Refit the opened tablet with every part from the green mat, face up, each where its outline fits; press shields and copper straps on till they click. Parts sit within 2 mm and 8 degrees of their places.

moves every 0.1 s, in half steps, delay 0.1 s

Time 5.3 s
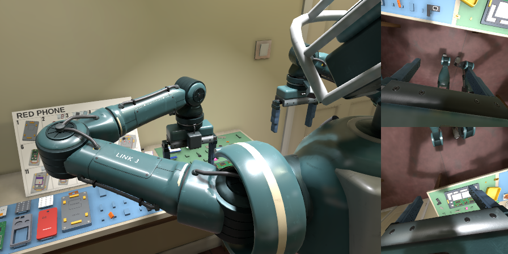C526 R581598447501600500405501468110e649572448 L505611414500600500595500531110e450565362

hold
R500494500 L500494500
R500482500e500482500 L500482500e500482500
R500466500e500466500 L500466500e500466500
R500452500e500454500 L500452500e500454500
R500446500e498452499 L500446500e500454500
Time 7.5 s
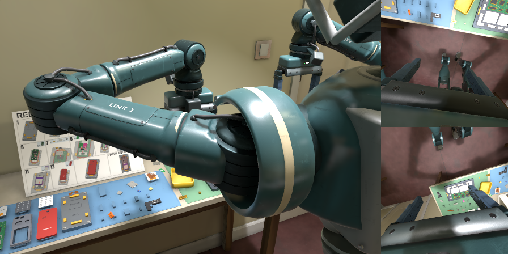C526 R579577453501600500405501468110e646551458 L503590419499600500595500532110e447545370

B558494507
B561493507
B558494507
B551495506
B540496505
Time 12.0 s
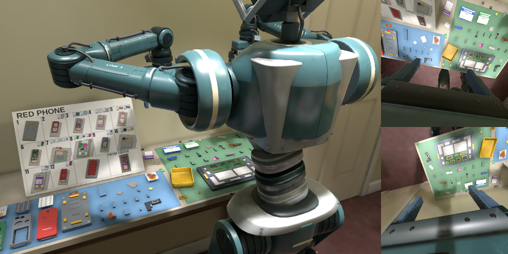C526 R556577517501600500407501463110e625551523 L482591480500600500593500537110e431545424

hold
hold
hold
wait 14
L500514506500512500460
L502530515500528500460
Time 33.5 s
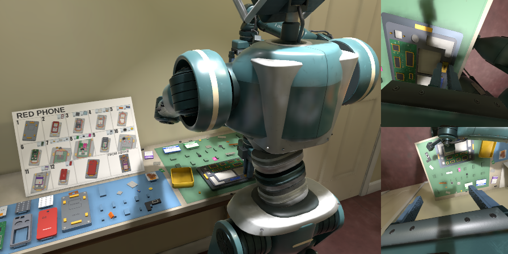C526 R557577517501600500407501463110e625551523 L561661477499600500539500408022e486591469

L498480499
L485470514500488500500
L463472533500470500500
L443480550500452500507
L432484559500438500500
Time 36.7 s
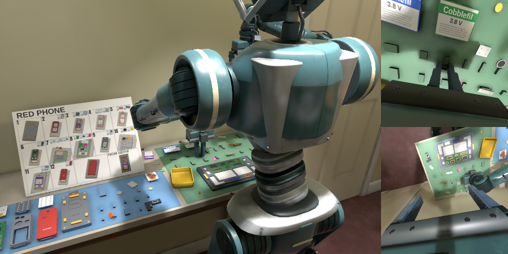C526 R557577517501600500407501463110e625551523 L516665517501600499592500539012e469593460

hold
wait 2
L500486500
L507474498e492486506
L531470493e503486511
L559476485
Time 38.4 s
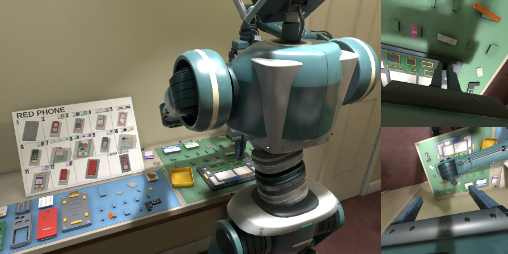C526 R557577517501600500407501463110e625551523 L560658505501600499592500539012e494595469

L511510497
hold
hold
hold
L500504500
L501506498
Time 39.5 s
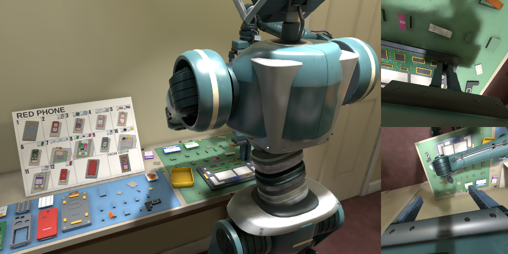C526 R557577517501600500407501463110e625551523 L562661504501600499592499539012e495596468

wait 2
L500488500
L493476502500504500500
L472474510500520500500
L447480517500540500500
L430488523498556499500
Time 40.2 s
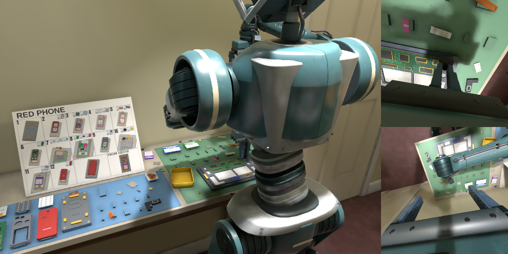C526 R557577517501600500407500463110e625551523 L558657506501600500595499530012e490593469

L423492527498566499500
L420498528500570500500e446468500
L420500528500572500500
L419502526500572500500
L419504526500572500500
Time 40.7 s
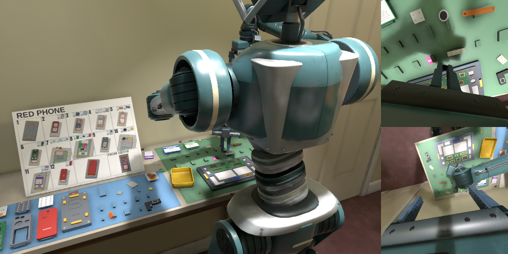C526 R557577517501600500407501463110e625551523 L539656513501600499595499470012e476586468

L421508526500570500500
L422510529500570500500
L428514524500572500500
L439516521502570501500e481486494
L458518514502554501500
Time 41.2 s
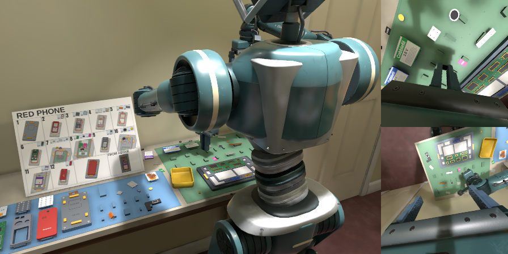C526 R557577517501600500407501463110e625551523 L519659520501600499558498419012e468583466

L474516509500534500500
L491512502500516500500
L498504501500506500500
L500500500
hold
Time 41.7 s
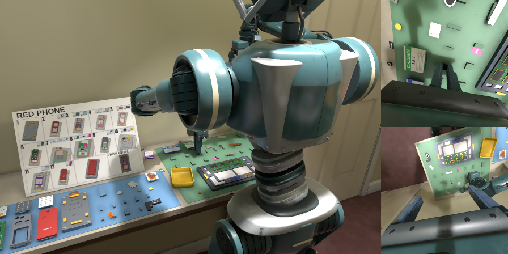C526 R557577517501600500407501463110e625551523 L514662522501600499539499408012e468583465

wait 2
L502504501
L502508501
L502508501500502500500
L500504500500502500515
L500502500500500500505
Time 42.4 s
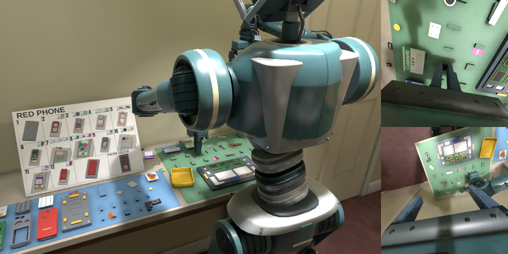C526 R557577517501600500407501463110e625551523 L515663522501600499538499408013e469583466

hold
L500498500
L500494500499502502500
L498492499497514510500
L496490499495526517505
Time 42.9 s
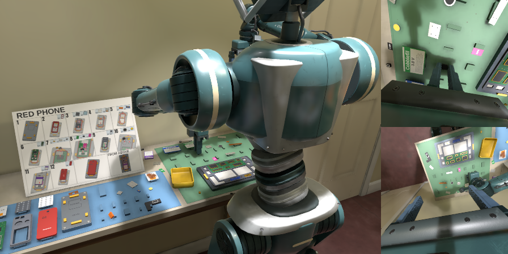C526 R557577517501600500407501463110e625551523 L515662522500600499537499407017e469583466

L492488500494540527500
L489486501493548536500
L492488500497552539500
L492488498499554539500e530476524
L494492494503554539500e525476520
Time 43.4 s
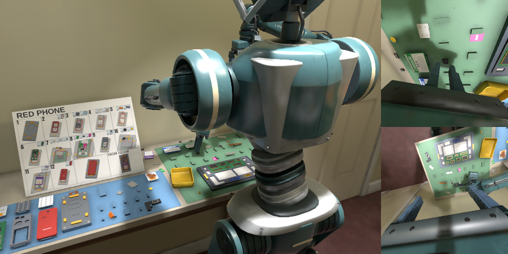C526 R557577517501600500407501463110e625551523 L513660521472596501498500400022e477578472

L495494494507554540500
L497496495510552536500
L499496498512552535500
L500498500517554534500
L502500501519554533500
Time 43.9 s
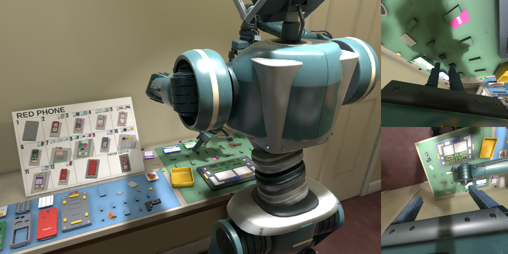C526 R557577517501600500407501463110e625551523 L512658521449581530451501413022e481574475

L504500501524554530500
L506502502525554527500e490522491
L508504502528554523500e470546474
L507504504529552521500e462550467
L507502504524540516500e468540469
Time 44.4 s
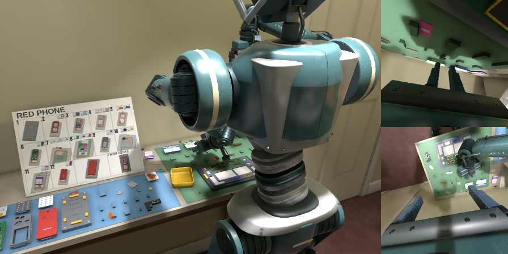C526 R557577517501600500407500463110e625551523 L514658521456556571416502446022e478580471

L507502504516526509500e476530476
L505500504508514502500e485514487
hold
hold
hold
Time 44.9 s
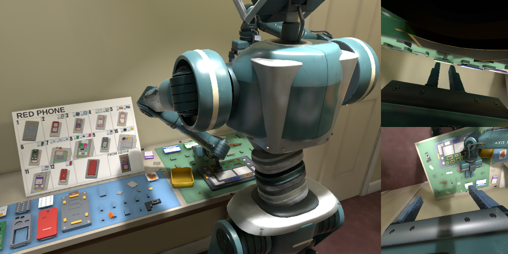C526 R557577517501600500407501463110e625551523 L515658522467546583408502462022e474584468

L501506498
L502512499502500501500e501520490
L504518499e500528485
L501518498e498526485
L500514500e496520486
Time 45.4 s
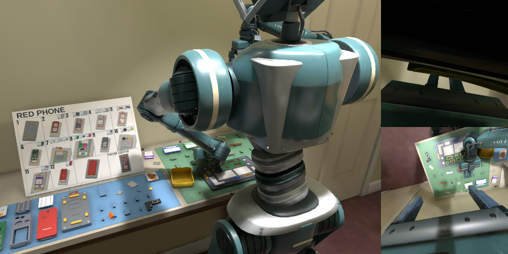C526 R557577517501600500407501463110e625551523 L515661522466545583408502461022e474588466

Le497514491
hold
L500500500
hold
L500500500500500500478
hold
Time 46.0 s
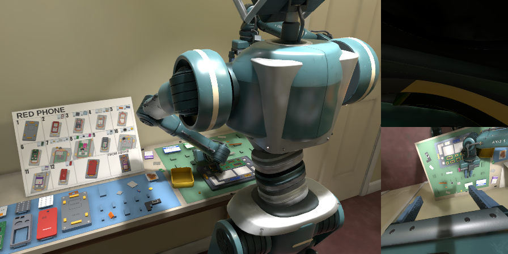C526 R557577517501600500407501463110e625551523 L515662522466545583408502461018e474590465

hold
hold
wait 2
L500496500e494504494
L501494498496498499500e489508488
L501492496485492493500e483506487
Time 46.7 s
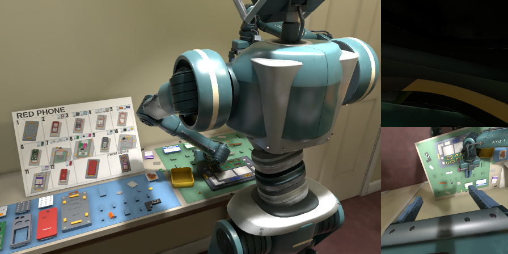C526 R557577517501600500407501463110e625551523 L515662522466545583408502461012e473591464

L500494494471484485500
L500494492459478477500
L499492489452474471500
L498494487450470466500
L494496486450470464500
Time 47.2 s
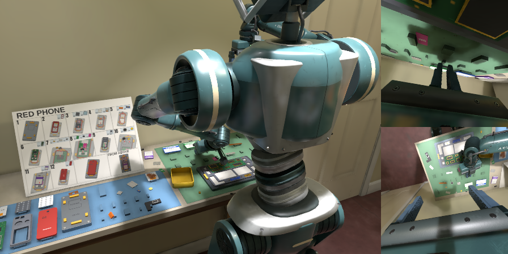C526 R557577517501600500407501463110e625551523 L515660520465574557416502445012e468587463

L492500485451470460500
L492500485454472459500
L490502484457472456500
L492504485460470454500
L494504486460470452500
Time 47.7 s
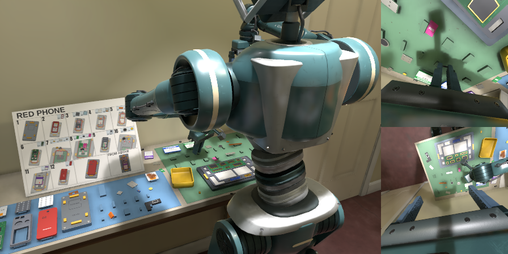C526 R557577517501600500407501463110e625551523 L512660516488599512434501425012e462586460

L497502489463472449500
L498502491468472448500
L496504493470470447500
L498504493473470446500
L499504496475472444500
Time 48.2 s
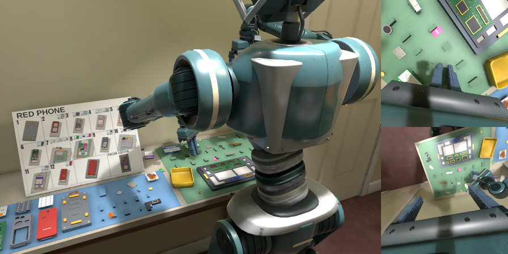C526 R557577517501600500407501463110e625551523 L511661513535592483456500410012e461592455

L502502499480472444500
L506502502483472445500
L506502502488478457500
L504504501492486470500
hold
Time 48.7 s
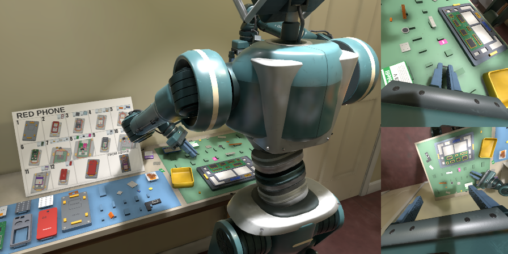C526 R557577517501600500407501463110e625551523 L512662513575564482478499403012e465599452

hold
L500500500500500500500
hold
hold
L500504500
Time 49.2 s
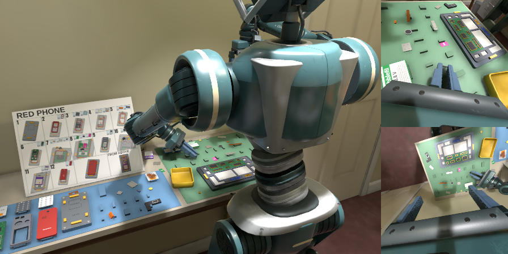C526 R557577517501600500407501463110e625551523 L512662513578561483479499402012e466600452

L500508500
L501508498
L500506500500500500514
L500504500500500500509
L500500500
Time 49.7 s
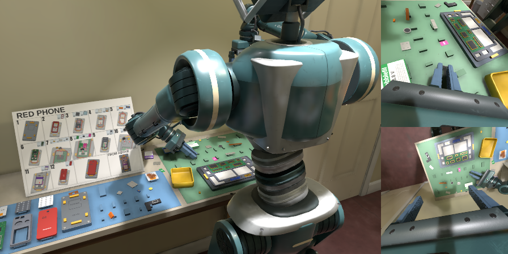C526 R557577517501600500407501463110e625551523 L512664512578560482479499402019e467600453

L500500500
hold
L500496500
L500490500501500502500
L498488499504500516500
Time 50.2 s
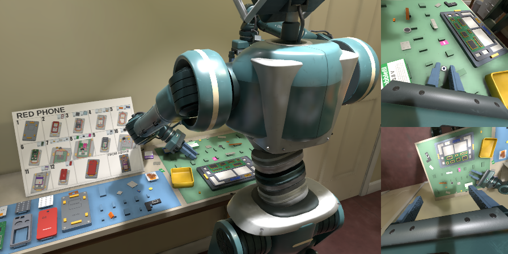C526 R557577517501600500407501463110e625551523 L512663512578561483479499402021e466600452

L496490499505500531500
L496490499509500547500e457470489
L498490499510500555500e461460499
L498488501511500560500
L498490501511500560500
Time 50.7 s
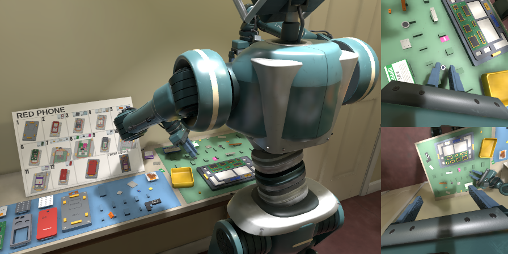C526 R557577517501600500407501463110e625551523 L511660513550586488479499402021e457592451

L498490501513498560500
L498492499512498558500
L499498502509500545500
L499502502505500531500
L500504500502500515500
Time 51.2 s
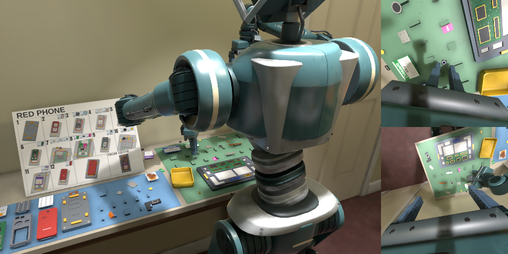C526 R557577517501600500407501463110e625551523 L511659513505600499480500402021e460586458

hold
hold
hold
L502516499
L505530497
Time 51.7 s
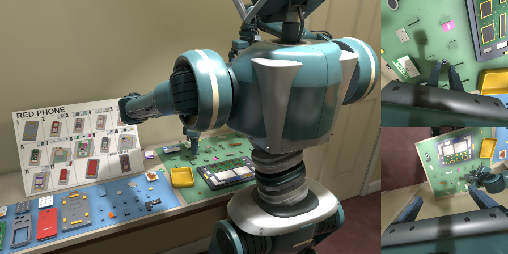C526 R557577517501600500407501463110e625551523 L511660513501600500480500402021e461587458

L505532497
L502522501
L500512500
hold
L500502500
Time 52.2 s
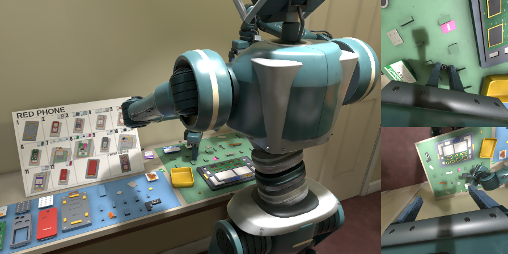C526 R557577517501600500407501463110e625551523 L512665513501600499480500402021e462589458

L500500500500500500479
hold
hold
hold
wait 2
L502488501
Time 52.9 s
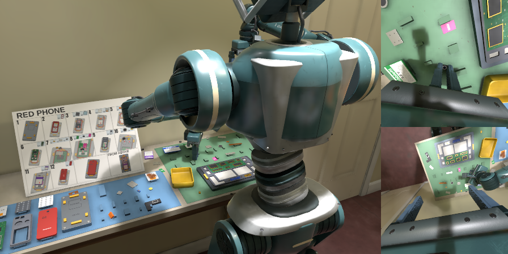C526 R557577517501600500407501463110e625551523 L512665513501600499480500402012e462589458

L509476498500502500500
L533470495500518500500
L561474491500536500500
L588478487500552500500
L599484484500560500500e549490538
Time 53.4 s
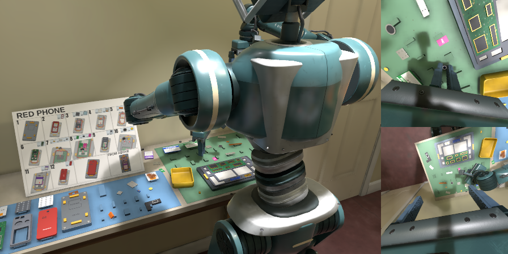C526 R557577517501600500407501463110e625551523 L523658511501600500459500409012e466587462

L603488485500566500500
L603492485500568500500
L603498483498566499500
L603500485500562500500
L591504488501548498500
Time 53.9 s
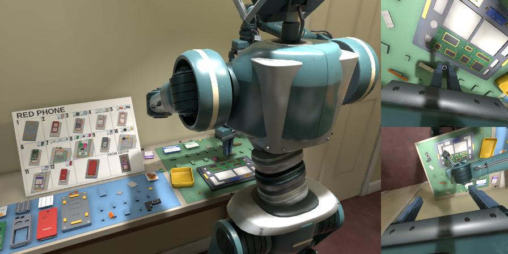C526 R557577517501600500407501463110e625551523 L550656507501600499415500448012e484586471

L574510489501532498500
L550514492501516498500
L528516496
L511510499500500500500
hold
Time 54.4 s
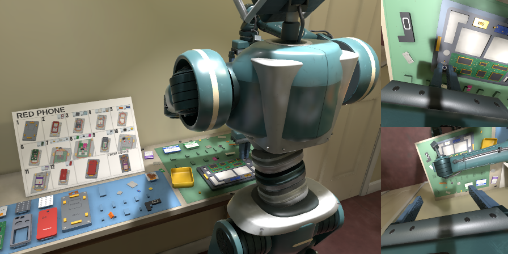C526 R557577517501600500407501463110e625551523 L562659504502600499408501461012e494588472

hold
hold
L500504500
L502506501
L502508501
L502506501
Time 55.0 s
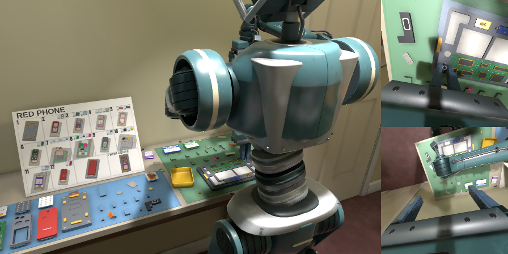C526 R557577517501600500407501463110e625551523 L562660505502600499408501461012e494589472

L500504500
L500502500
L498502499
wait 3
L500500500500500500514
L500500500500500500503
